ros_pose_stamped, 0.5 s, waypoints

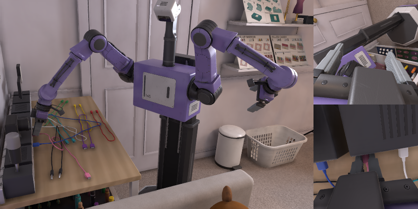R 554 -420 49, 29 -17 -94, -50 -87 0, 16. L 34 438 304, -48 -57 -67, 69 24 -69, 94. Base. Camera 1177 722 675, -77 -53 -36, -58 81 5
right_pose: {position: {x: 0.5543, y: -0.4196, z: 0.0490}, orientation: {x: 0.953, y: -0.253, z: 0.162, w: 0.044}}
right_gripper: {position: 0.0156}
left_pose: {position: {x: 0.0341, y: 0.4379, z: 0.3041}, orientation: {x: -0.470, y: -0.785, z: 0.398, w: 0.064}}
left_gripper: {position: 0.0940}
base: {forward: 0.0000, left: 0.0000, turn_left: 0.000}

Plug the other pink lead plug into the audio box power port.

right_pose: {position: {x: 0.5521, y: -0.4175, z: 0.0570}, orientation: {x: 0.954, y: -0.251, z: 0.161, w: 0.042}}
right_gripper: {position: 0.0286}
left_pose: {position: {x: 0.0345, y: 0.4374, z: 0.3041}, orientation: {x: -0.474, y: -0.783, z: 0.398, w: 0.065}}
base: {forward: -0.0002, left: 0.0000, turn_left: 0.000}
